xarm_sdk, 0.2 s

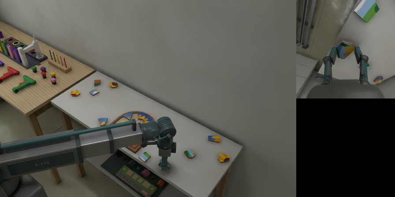R 591 -363 47, 0 0 -100, 83 56 0, 52. Base. Camera -45 -809 1116, 57 48 -66, 63 -78 -2
arm.set_servo_cartesian([591.0, -362.9, 47.4, 179.9, -0.1, 124.2])
arm.set_gripper_position(458)
base.move(0.0, 0.0, 0.0)

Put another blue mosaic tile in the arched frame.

arm.set_servo_cartesian([595.7, -345.1, 55.4, 179.9, -0.1, 123.7])
arm.set_gripper_position(420)
